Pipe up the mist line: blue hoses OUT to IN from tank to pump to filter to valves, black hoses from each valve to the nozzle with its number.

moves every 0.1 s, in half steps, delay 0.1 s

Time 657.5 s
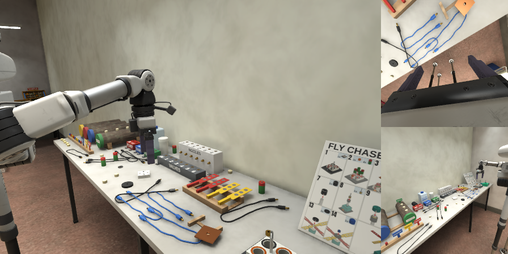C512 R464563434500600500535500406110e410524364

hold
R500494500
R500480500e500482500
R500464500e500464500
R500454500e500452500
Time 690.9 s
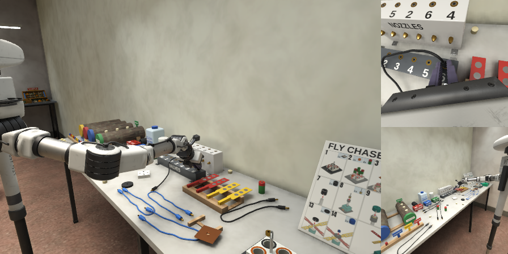C512 R505610529534570563588501452013e437560416

R500492498498502502500
R500490498
R500490498500500500500
hold
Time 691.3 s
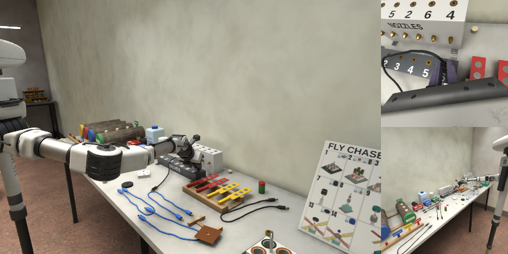C512 R505610529533571562587501451013e437559416

hold
R500490498500500500515
R500492498
hold
R500494498502500498500
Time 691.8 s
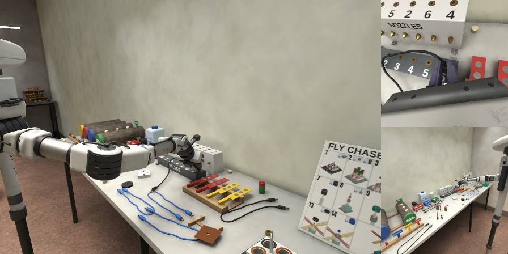C512 R505610529533572561587501452013e437559416

R500496498
R498500498500500500504
R493486489e498486484
R485470476498500500500e497476472
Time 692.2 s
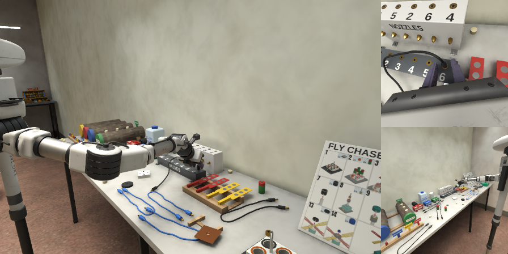C512 R505609528534571562587501451032e437558415

R475458461490502503500e496462466
R467456458481502510500e499444474
R464464464474504515500
R463476476468506520500
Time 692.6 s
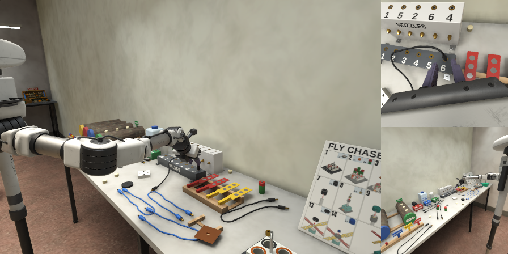C512 R500601521531577555587500450032e437548410

R462488484466506522500
R462494488466506522500
R463500490466504522500
R463500492466504522500
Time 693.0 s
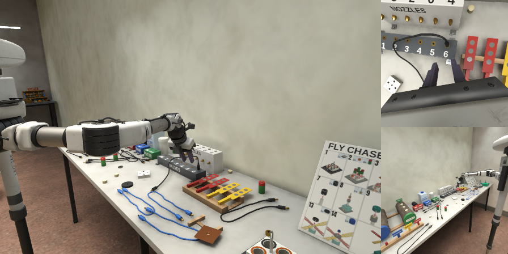C512 R492598517521591535585501447032e439539418

R463502492466506522500e511462559
R461502492466506522500
R461502492466506522500
R461502492466506522500
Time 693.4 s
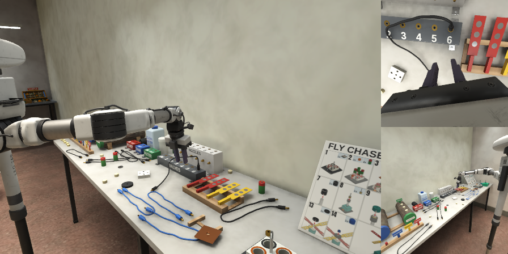C512 R484599516507599512583501443032e441533429

R461502492467506524500
R461502492467504524500
R461504492469504524500
R463504492469506524500
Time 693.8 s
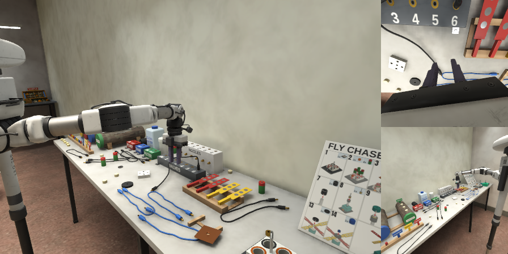C512 R476599514491599488580500441032e442532442

R463506492469506524500
R461510492469506524500
R457514491471506524500e494512555
R456520489474504521500e493506543
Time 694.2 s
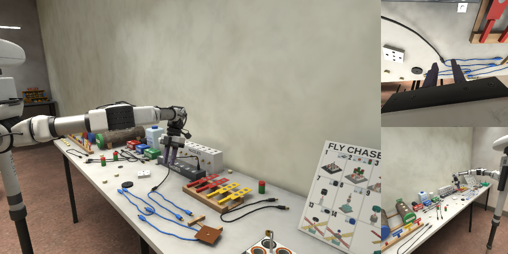C512 R469601513474591469578500437032e441535453

R464526488482502514500e495502527
R473532489491502507500e499506506
R485524492
hold
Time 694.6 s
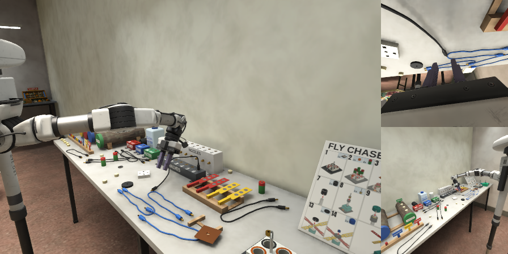C512 R462606510466585459576500436032e441536456

R500500500500500500500
hold
hold
hold
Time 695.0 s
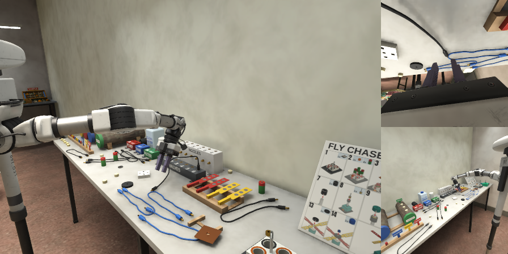C512 R462606510466585459576500435032e441536456

R493512489496496504496
R486524480491492507500e499502506
R481534472483486512500e497506523
R478536470482484514500e495510529
R479542472480484514500e495530527
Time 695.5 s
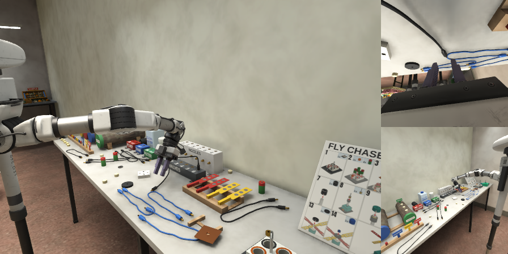C512 R459611506464579451581500441028e440538459

R483544476481484512500e493534525
R490540485489490507500
R493538491
R498528496
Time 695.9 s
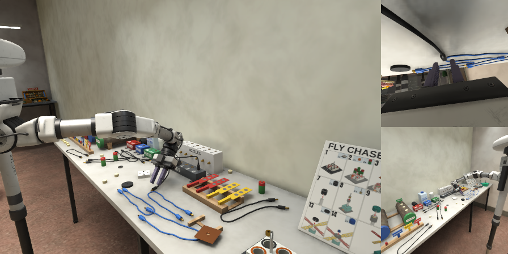C512 R456620502463571440585500448028e439544463

R500518498
R500508500
hold
R500502500500500500472
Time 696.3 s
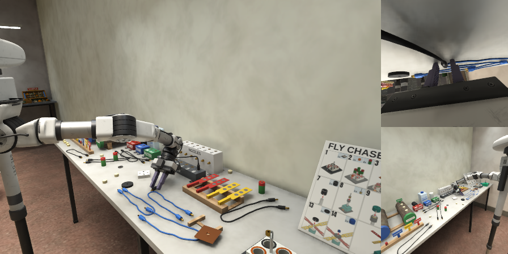C512 R455623501463571440585500448028e439545463

hold
hold
hold
R500502500
hold
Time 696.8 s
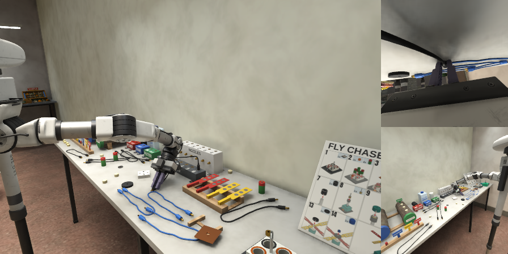C512 R455623501463571440585500448013e439546463

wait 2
R500482500
R500458502
R507428505502500498500
R511410509506502497500e497418494
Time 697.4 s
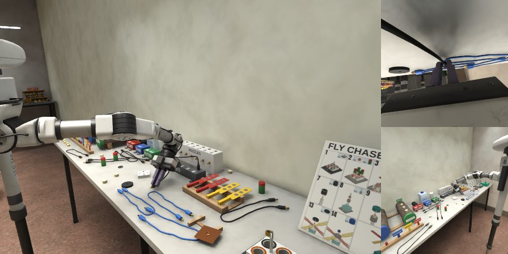C512 R456616502463571440585500448013e440541461

R518400514515504492500e498404484
R524398519524506485500e498408466
R527410521530508480500
R527422523532510478500
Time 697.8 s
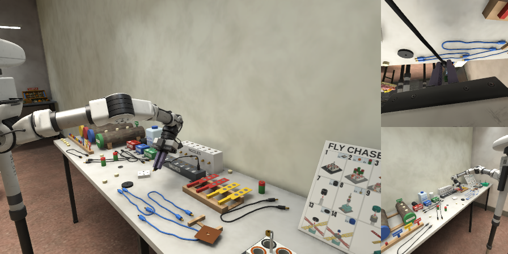C512 R460596505469582453583500445013e439524455

R529432525532510478500
R535440528532510478500
R542448533532508478500
R547454539531508476500
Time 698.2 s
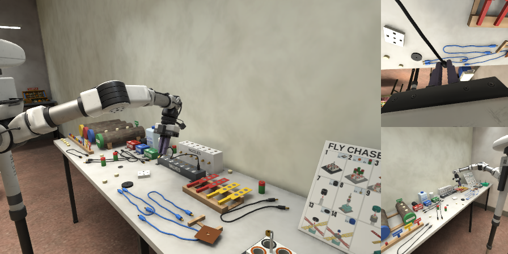C512 R467583511480594474580500439013e438515447

R549462543531508474500
R551468544531510474500
R555476544531510474500
R558482548529510474500
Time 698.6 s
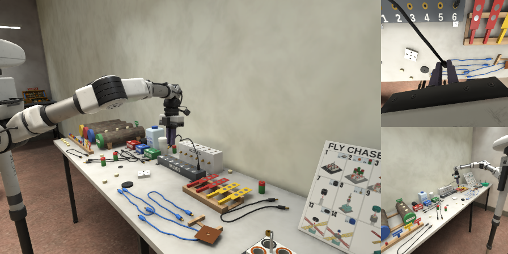C512 R477576520496600496576500435013e437512442

R558488548529508474500e499496490
R558490550529508472500
R560490547529508470500
R558490548529508470500
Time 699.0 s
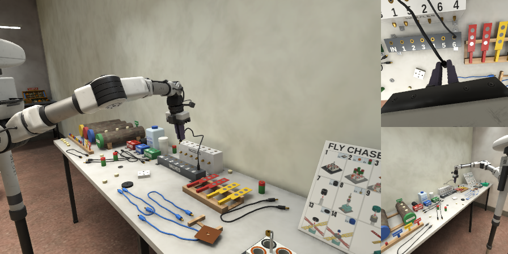C512 R489574530515598515572500430013e438512441

R558490548529510472500
R558490548529510470500e502504500
R558490550527508471500e500504504
R558492550527508469500e503508510
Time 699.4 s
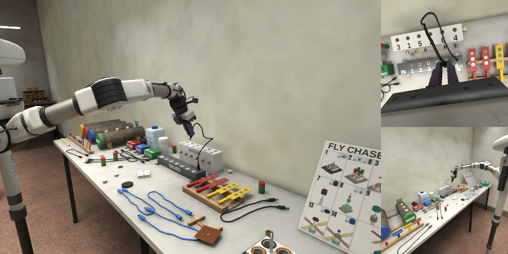C512 R501572539535588532567500426013e438514441

R565504555527508469500e505516522
R569520556525508471500
R565542553518506478500
R555558544512506484500
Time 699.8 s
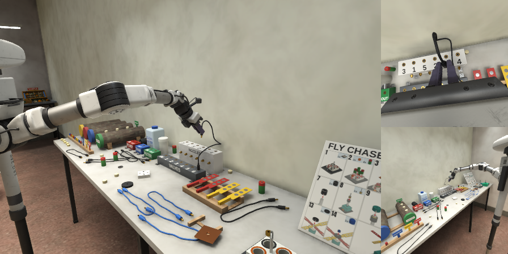C512 R514575550552574543563501422013e439519447

R540560532
R526550519
R513528509500500498500
hold
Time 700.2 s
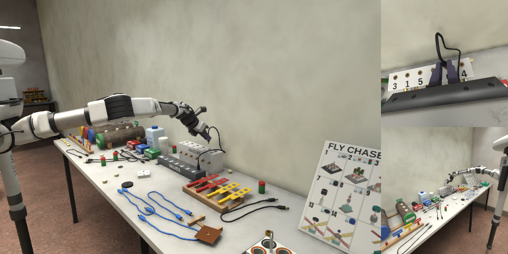C512 R520585555555571544562501422013e440528453

hold
R500500500
R500502500
hold
hold
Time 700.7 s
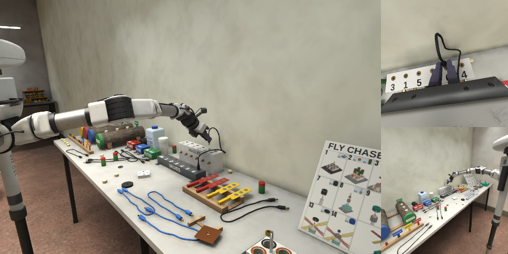C512 R520585555555571544562500422013e440528454

hold
R500512502e498500502
R500522504502500500500e501506506
R500526504e500510504
R502520500
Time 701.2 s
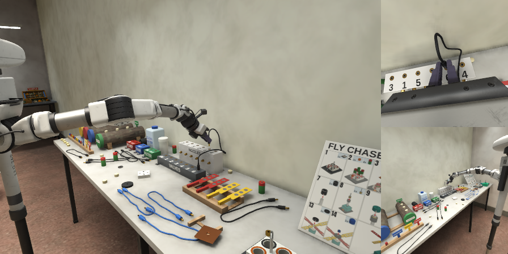C512 R520588556555570544562501422013e440529454

R500516500
R500512500
R500512500
R500510500
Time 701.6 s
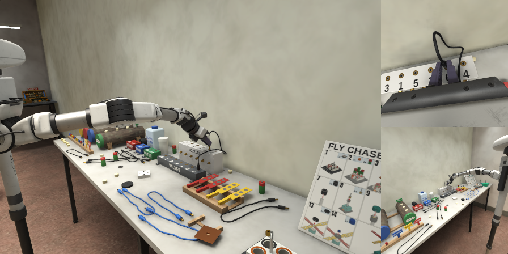C512 R520591556555570545562501422013e440531455

R500510500
R500512500
R500512500
hold
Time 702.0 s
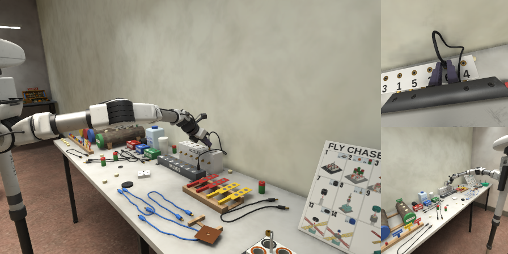C512 R520592556556570545562501422013e441531454

hold
R500522500496500504500
R498534500497500506500
R498544498495500507500
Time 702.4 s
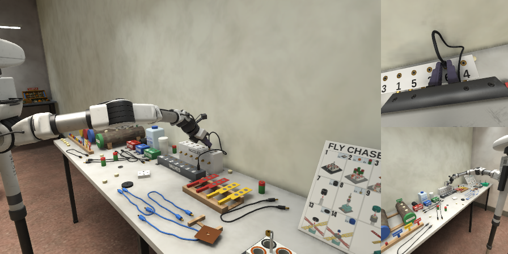C512 R520593556555570545562501422013e441532455

R498548498495500507500
R498554498493500509500
R498558498
R498558498
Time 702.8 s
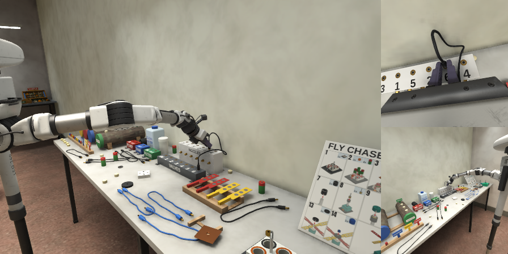C512 R520593556555570545562501422013e441534455

R498556498
R498536498495500507500e499504510
R498518500496500504500
R498506500498500502500
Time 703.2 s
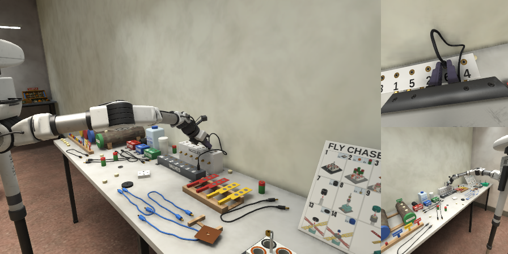C512 R520594556555570545562501422013e440533455

R498498500
R500496500
hold
hold
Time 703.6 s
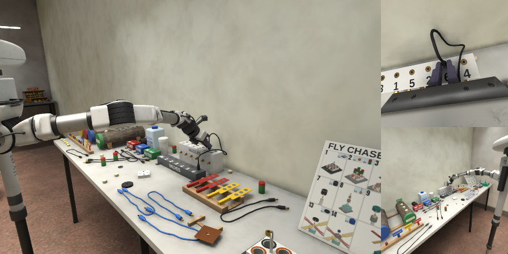C512 R520594556555571544562501422013e440533455

R498498500500500500515
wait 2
R500500500
R500500500
R498498498
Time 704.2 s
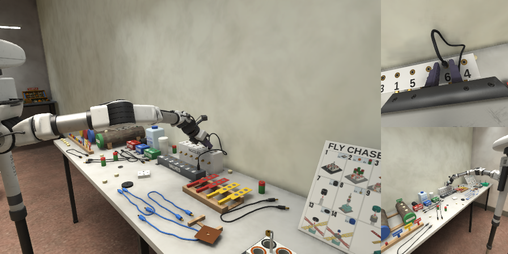C512 R520594556555571545562501422028e440533455

R489486491
R478470480498502500500
R462452468496500500500e499446456
R449444460495500505500e494434446
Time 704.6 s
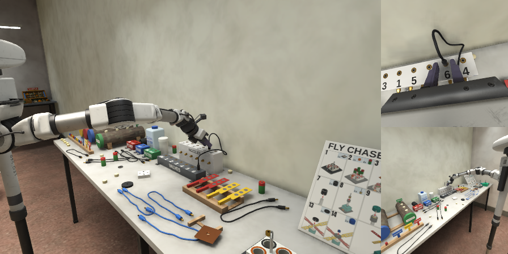C512 R517590553555571544562500421028e440527450

R436444449490500515500e490430447
R427450442483500524500
R420454439477500529500
R418458437477500529500e491472455
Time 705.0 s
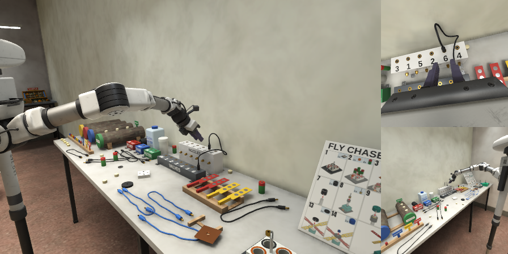C512 R504579543547580537562500421028e438514439

R416460435477500531500e494490452
R416460433476500533500e497500460
R414460433476500533500e498500468
R416460435477500531500e497500470
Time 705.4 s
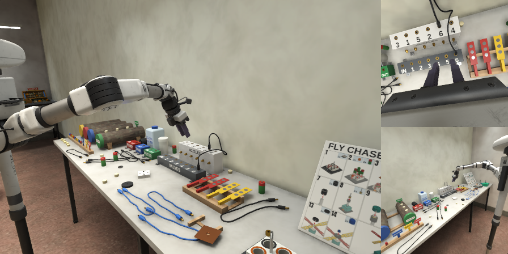C512 R487570530529593523562500421028e437512431

R425464440481500524500
R436468451486498518500e495498470
R452476465e499508474
R467486476497500506500e502514480
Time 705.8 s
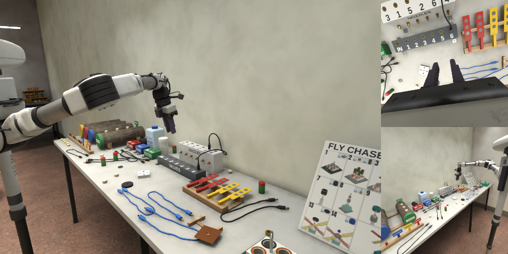C512 R473563519516598513562500422028e436512424

R484494488
hold
hold
hold
B501499501
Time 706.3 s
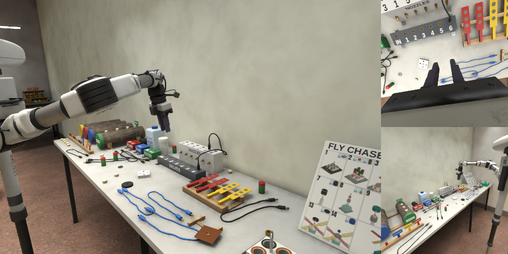C512 R470562516514598512562501421028e436513423

B503496502
B506491504
B510485507
B513480510
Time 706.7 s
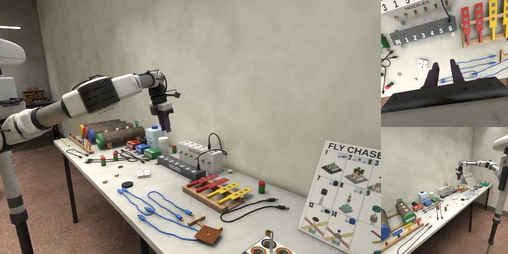C512 R472562515514598512563501422028e438513422

B517476512
B520472514
B523468517
B525464519
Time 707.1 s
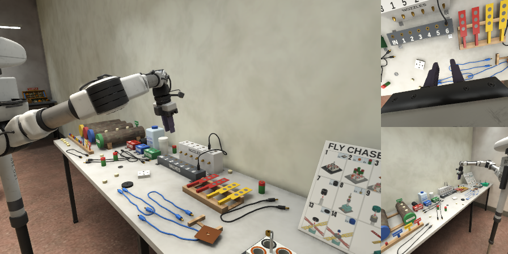C512 R477562512513598512566501425028e447513417

B527461520
B529459521
B530457522
B531455523
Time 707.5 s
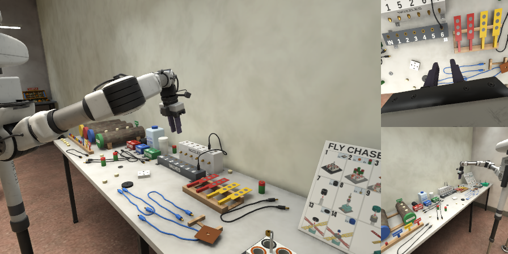C512 R485562507512598513570501429028e461513411

B532454523
B533454523
B533454523
B532455523
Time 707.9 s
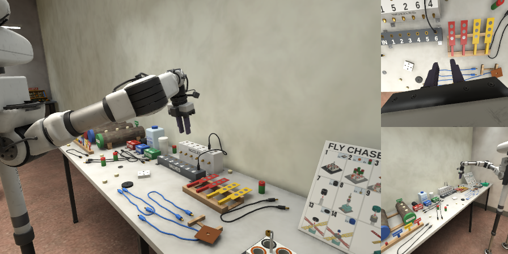C512 R494562502512598514574501433028e477513404

B531456523
B529458522
B528461520
B526464518
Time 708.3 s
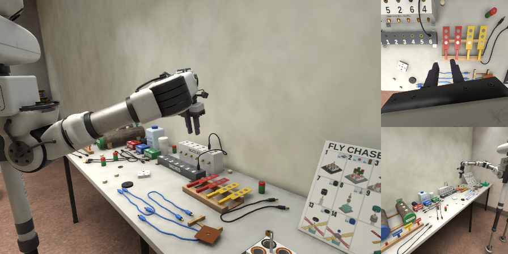C512 R503562498511598515578501438028e492513400

B523467517
B520470515
B518474513
B515479511
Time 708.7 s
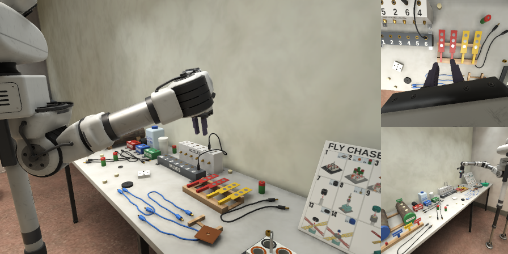C512 R510562495510598515581501441028e503513397

B511484509
R498500500 B507489506
B504494503
hold
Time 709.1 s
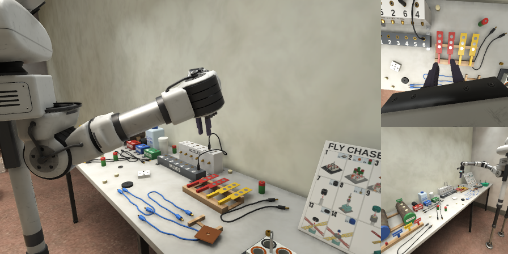C512 R512562495510598515582501443028e507513396

hold
hold
hold
hold
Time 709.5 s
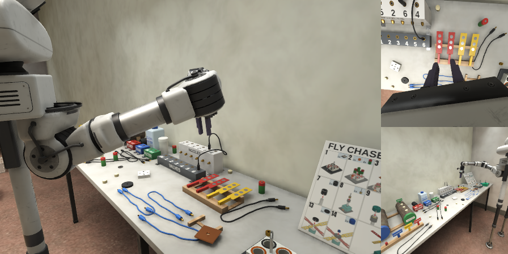C512 R512562495510598515582501443028e507513396

R515512492498496500506
R528522485496490500500
R538530478492480503500
R538530478491472505500
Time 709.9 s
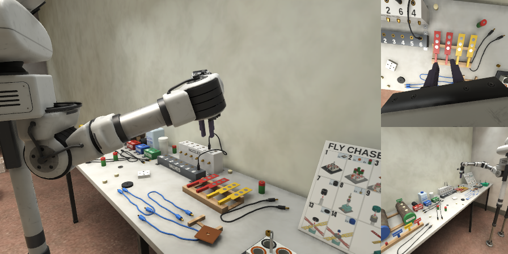C512 R517565492508599513586500449028e508515394

R534526480489466505500
R530522484489464505500
R525520487486462504500e502512516
R525520487486462504500e500508518
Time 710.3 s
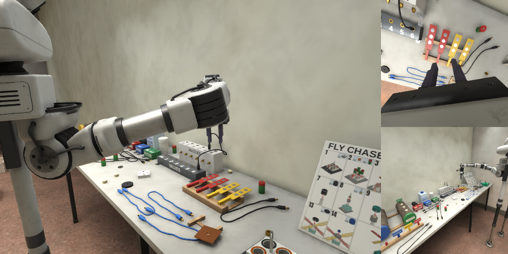C512 R523570489502600506596500472034e509520396

R522518485486462502500e500508520
R524518485486464502500e500510520
R523518487486462502500e499506522
R525520487486462500500
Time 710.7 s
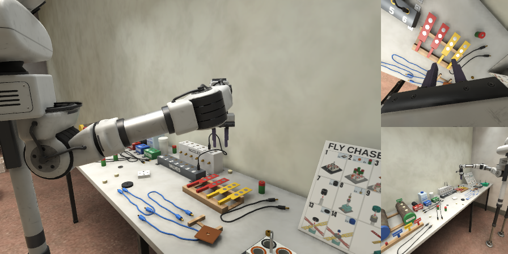C512 R528574486500600497600500498034e509522400

R525518487486462498500
R523518487486464498500
R522518485486464498500
R524518485485462496500
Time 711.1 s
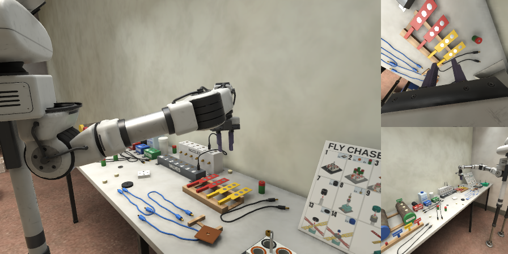C512 R533578483503599487597500524034e509523403

R525518487485462494500e497498510
R523518487487462493500e499498508
R523518487487462493500e498496502
R522518485487462493500e500500500
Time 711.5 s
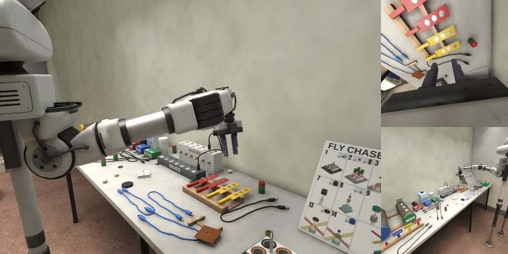C512 R538582481511597480587500549034e509523405

R525518487489462491500e500496498
R525518487489464491500
R525518487491464491500
R522518485491462491500
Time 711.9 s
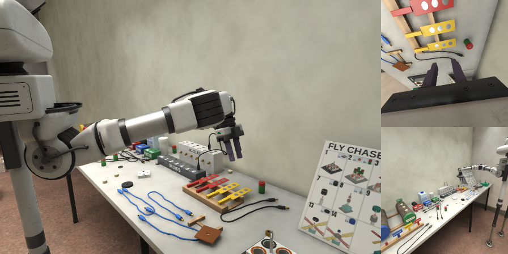C512 R543585478523594476572500570034e509523404

R522520485491462489500
R523520487490462487500
R523520487492464487500
R523518487493464489500e501490474
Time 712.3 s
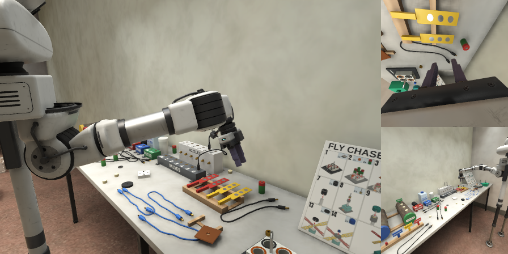C512 R547589475537591479551500586034e509523399

R523520487495462489500
R523520487494462487500
R523522487496462486500
R523520487496462486500
